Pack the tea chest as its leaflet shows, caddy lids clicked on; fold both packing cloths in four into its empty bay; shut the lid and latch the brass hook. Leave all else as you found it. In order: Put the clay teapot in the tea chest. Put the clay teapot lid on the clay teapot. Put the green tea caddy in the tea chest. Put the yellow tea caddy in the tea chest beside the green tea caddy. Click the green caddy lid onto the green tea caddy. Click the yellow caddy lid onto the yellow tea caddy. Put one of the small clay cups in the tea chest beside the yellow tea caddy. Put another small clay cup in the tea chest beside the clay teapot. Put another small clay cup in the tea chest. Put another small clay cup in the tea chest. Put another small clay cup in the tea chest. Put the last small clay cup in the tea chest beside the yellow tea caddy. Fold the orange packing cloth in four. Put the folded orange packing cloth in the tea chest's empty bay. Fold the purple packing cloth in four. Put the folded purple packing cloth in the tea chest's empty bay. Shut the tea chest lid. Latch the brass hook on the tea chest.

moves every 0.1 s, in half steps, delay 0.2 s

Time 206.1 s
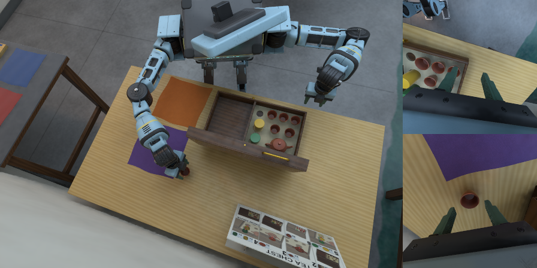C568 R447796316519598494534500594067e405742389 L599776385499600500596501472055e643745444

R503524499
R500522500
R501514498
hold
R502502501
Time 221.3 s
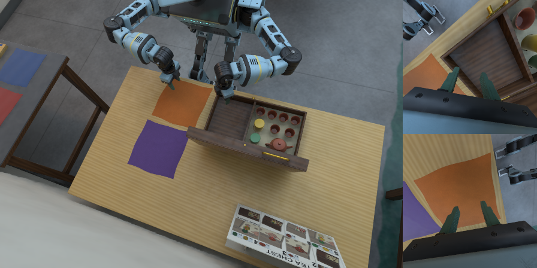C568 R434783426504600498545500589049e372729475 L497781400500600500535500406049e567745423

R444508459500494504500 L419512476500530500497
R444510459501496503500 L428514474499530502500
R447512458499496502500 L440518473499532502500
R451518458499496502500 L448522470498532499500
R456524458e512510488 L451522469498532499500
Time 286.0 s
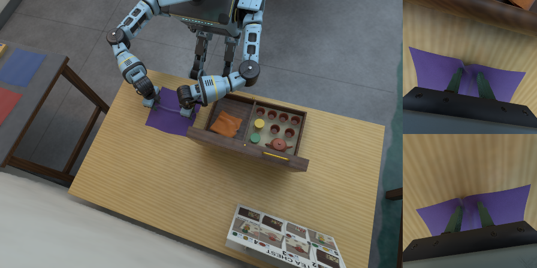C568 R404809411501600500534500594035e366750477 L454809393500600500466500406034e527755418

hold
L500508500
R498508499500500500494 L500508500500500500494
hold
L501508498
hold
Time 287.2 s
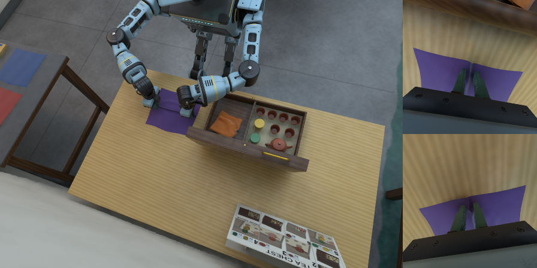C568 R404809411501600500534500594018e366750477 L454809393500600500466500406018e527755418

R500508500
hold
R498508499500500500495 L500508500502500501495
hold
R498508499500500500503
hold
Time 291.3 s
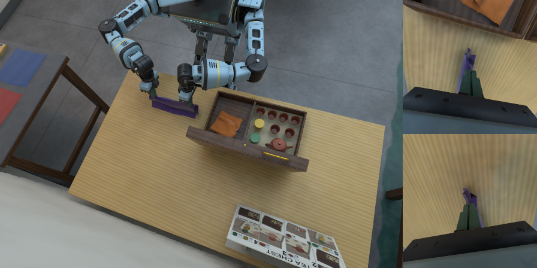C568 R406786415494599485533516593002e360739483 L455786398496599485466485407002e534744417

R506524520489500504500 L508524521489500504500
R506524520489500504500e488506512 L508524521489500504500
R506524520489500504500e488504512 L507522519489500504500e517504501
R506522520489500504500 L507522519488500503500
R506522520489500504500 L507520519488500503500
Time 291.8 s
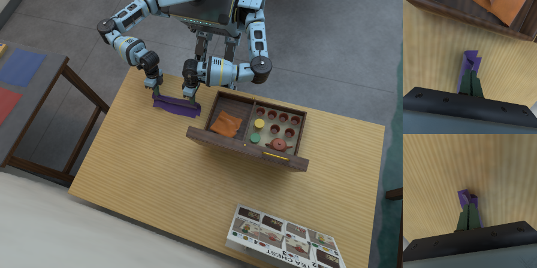C568 R408794422490596474532528590002e356742487 L458793404491596474467473409002e539748417

R506522520489500506500 L508520521489500504500
R506518520487500505500 L508518521489498504500
R508518521488500503500 L509518519488498503500
R506518520489500504500 L509518519488500503500
R506516520489500506500 L509516519488500503500
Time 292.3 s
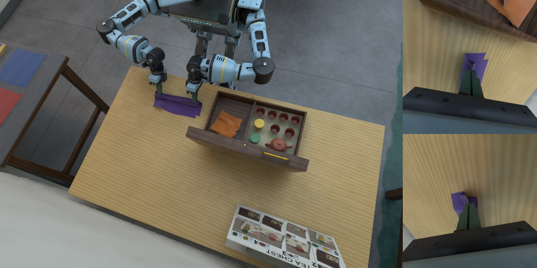C568 R410799427486592463531539587002e353745489 L460799410487592464469462413002e543751417

R506516520489500506500 L507516519488500503500
R505516518489500504500 L508516517489500504500
R504514515491500505500 L506512516491500505500
R503510512494500504500 L504510511492500503500
R503506508 L503506508
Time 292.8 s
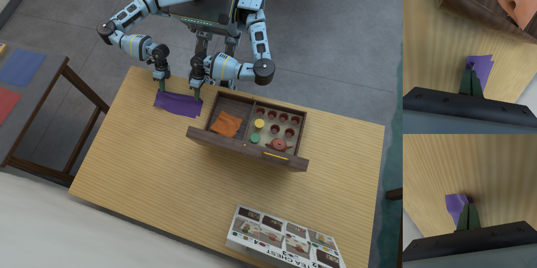C568 R412804433483587453529550582002e352749491 L462804415484587454470451418002e544754418

hold
hold
hold
R499500502497502501500 L502500501
R500500504 L503500503497500501500
R503500508497500501500 L503500508
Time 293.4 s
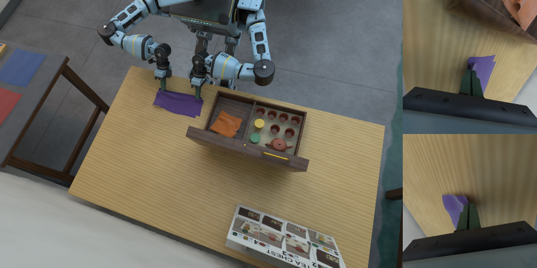C568 R413805435482585451528552580002e352750491 L462805417483585451471448420002e544755418

R503500512497500501500 L506500511496500500500
R504500515496500500500 L506500516495500502500
R506498516495500502500 L506500516495500502500
R506498516495500502500 L507500514496498500500
R504500515e500498500 L505500513497498501500
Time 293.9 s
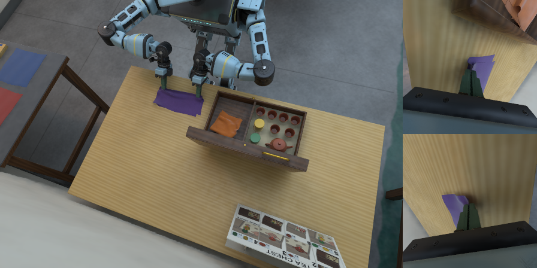C568 R414805437481584448529555579002e352751491 L463805420481584449471445421002e544756418

R502500510497500501500e501492498 L502500510497500501500
R500500504e501494498 L502500505
R501500503e500502500
hold
hold
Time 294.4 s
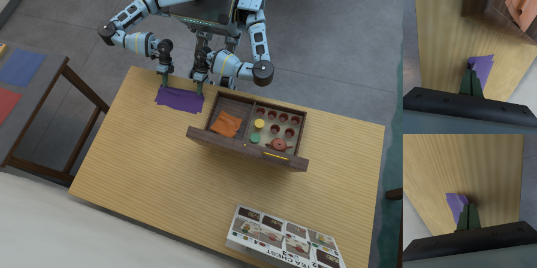C568 R415805440481582446528558577002e352750491 L464805423481582446472443423002e544757418

hold
R500500500500500500520 L502500501500500500520
hold
hold
hold
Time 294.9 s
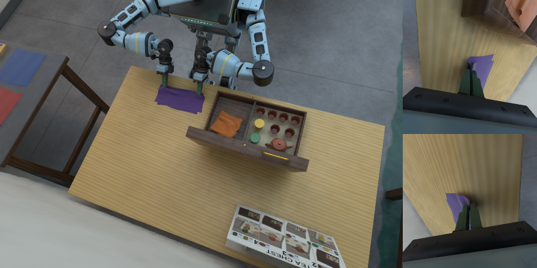C568 R415805440481582446528558577012e352750491 L465805423481582446472443423011e544756418

hold
hold
R499498502 L499498502
R500496504 L500496504
R502494505 L502494505
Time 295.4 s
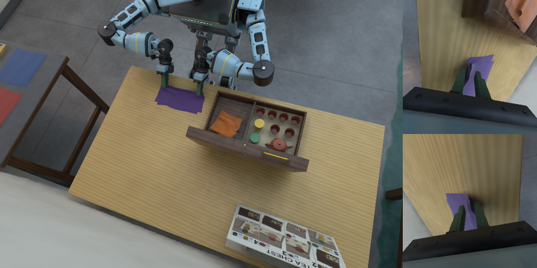C568 R415805440481582446528558577022e352750491 L465805423481582446472443423022e544756418

R503492508503502499500 L503490508502498501500
R504488511505502498503 L504486511504498500503
R504482511506502496500 L505482513507498499500
R503480512506502496504 L505480513509498500504e498480499
R500480513509502495500 L503482512509494500500e499486497
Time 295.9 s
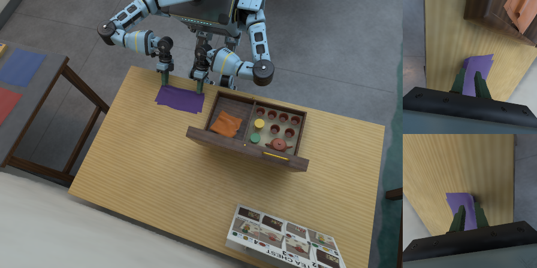C568 R416802443481583448529555578025e352749491 L465802425481583448473445421025e544756418

R494482513509504495500 L500484509511490501500e494494499
R482484511510504493500 L496488505512486503500e492494498
R471486511511504494503 L491492500514480504504e487502499
R459486508514506493500 L486494496514476504500e483508499
R453486507514506493500 L485496493515474505500e483504499
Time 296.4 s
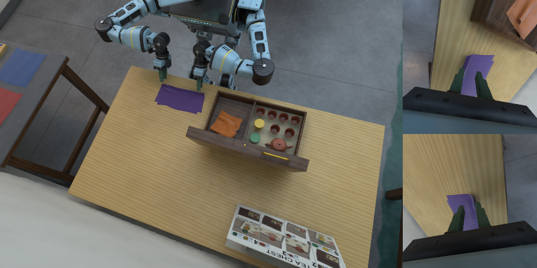C568 R413797446484588456534547581029e350746494 L465798427485588455482453414031e543753417

R450488508512506492500 L485498493515472507500e483502499
R448486507512506492500 L485496495515472507504e483494499
R448486507514506493500 L485496495515472507500e485492500
R451488506514506493503 L485496493515472507500
R451490506514506493500 L485496493515472507500
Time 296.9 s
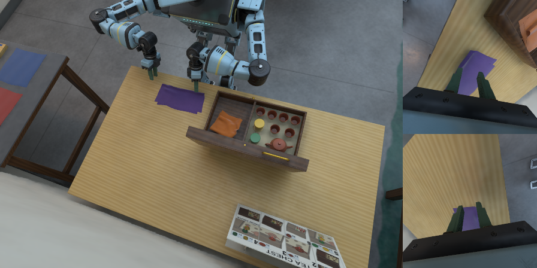C568 R402794448488593466541536584029e343744506 L462797426490593463505464407035e538753417

R451488506514506493500 L485496493515472505504
R455488508511504494500 L485496493515472505500
R460490506511504496500 L485496495515472507500e489494499
R472492505508504497500 L483498494513472506500e489490499
R484494501505502498500 L483498494513472506504
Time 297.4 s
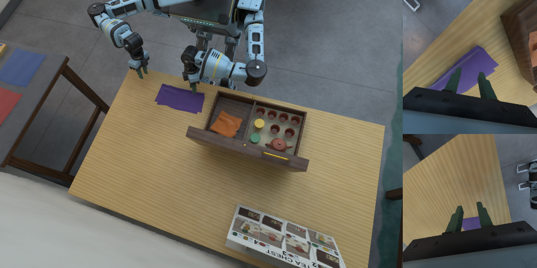C568 R387790450493598480548521585032e339743516 L457795424494597476535479408039e534754417

R493498501 L482502496514472504500
L479506497512472503500
L477506496508470502500
L476508495508470502500
L475512497508470502500
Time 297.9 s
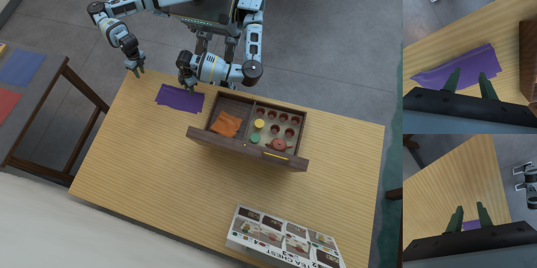C568 R384790451494598484549517586032e338742518 L452796423496599485559491420043e530754418

L477512498509470500503
L475512497509470500500
L475510497508468502500
L475510497508468502500
L475510497506470501500
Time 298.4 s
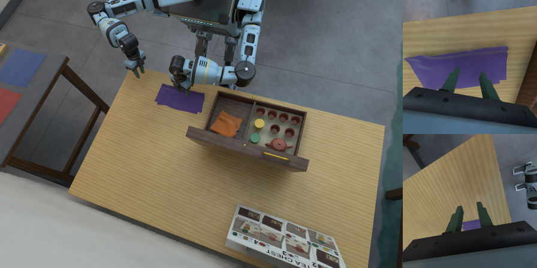C568 R384790451494598484549517586032e338742518 L445799422499600493580497440046e522757419

L477510498506474501500
L481510498506476501500e483498503
L486506498504482500500e488498503
L491502500502490501500
L496502500502496501500
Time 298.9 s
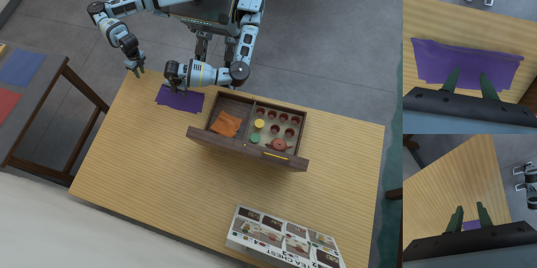C568 R384790451494598484549517586032e338742518 L439801421500600499593500463046e515759420

hold
L500500500
L500500500500500500500
hold
L500504500
L500506500
L499512497
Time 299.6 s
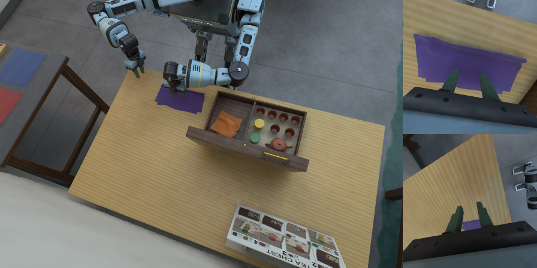C568 R384790451494598484549517586032e338742518 L438802421500600500594500466046e514759421

L498516495
L496520494
L496520494
L497514497
L498508499
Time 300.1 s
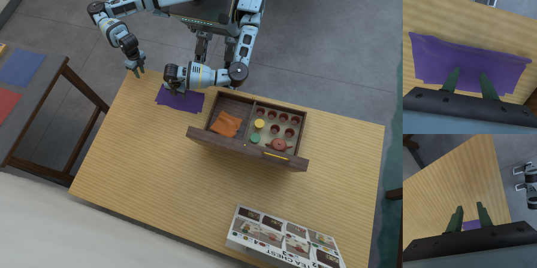C568 R384790451494598484549517586032e338742518 L438805420500600500594500466046e514761421

L500504500
hold
hold
hold
L500502500
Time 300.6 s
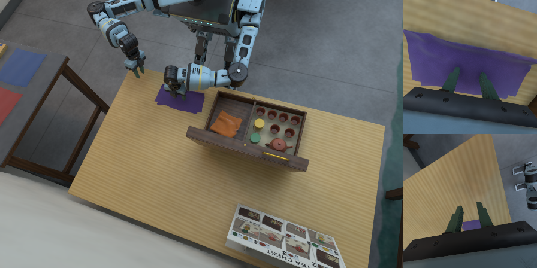C568 R384790451494598484549517585032e338742518 L437808420500600500594500466046e514762421

L500504500
L500506500
L500506500
L500506500
L500506500
L500508500
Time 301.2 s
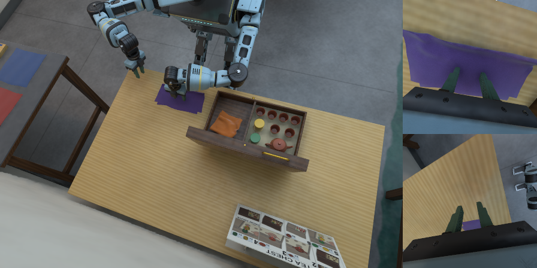C568 R384790451494598484549517586032e338742518 L437809420500600500594500466046e514762422

L500508500
hold
hold
L500508500500498500494
hold
hold
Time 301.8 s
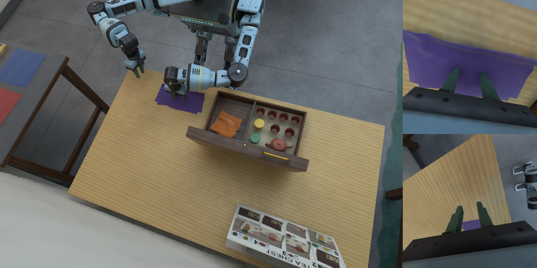C568 R384790451494598484549517585032e338742518 L437809420500600499594500466044e514763422

L500506500
L500506500500500500494
hold
hold
hold
L500506500500500500495
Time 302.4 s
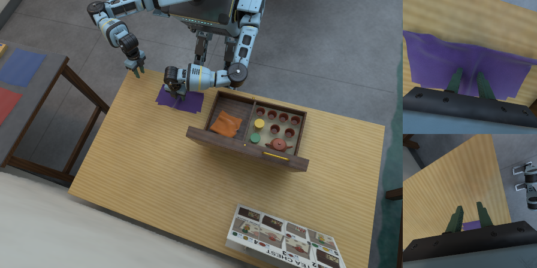C568 R384790451494598484549517586032e338742518 L437809420500600499594499467034e514763422

hold
L500508500
hold
L500506500500500500494
hold
hold
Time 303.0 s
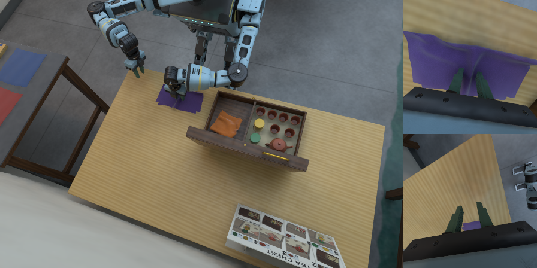C568 R384789451494598484549517585032e338742518 L437809420500600499594500466024e514763422

hold
L500508500500500500494
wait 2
L501506498
L501506498500500500494
hold
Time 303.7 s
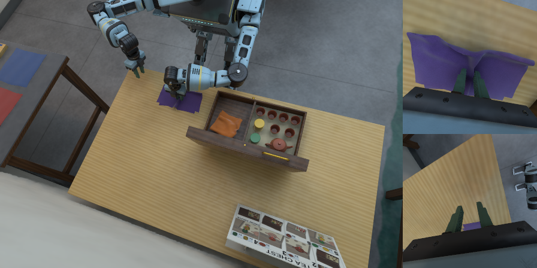C568 R384789451494598484549517585032e338742518 L437809420500600499594500466018e514763422

hold
L502508501
L502508501500500500496
L500506500
hold
L500508500
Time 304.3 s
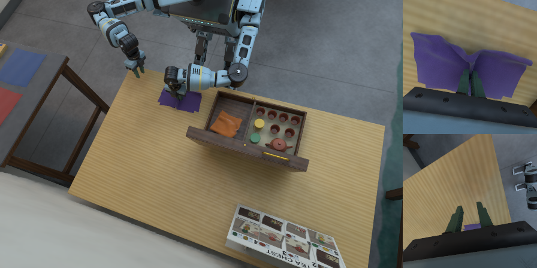C568 R384789451494598484549517585032e338742518 L437809420500600499594500466007e514763422

L500508500500500500495
L500506500
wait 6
L501500498
L501498498
L501488498
L503478499
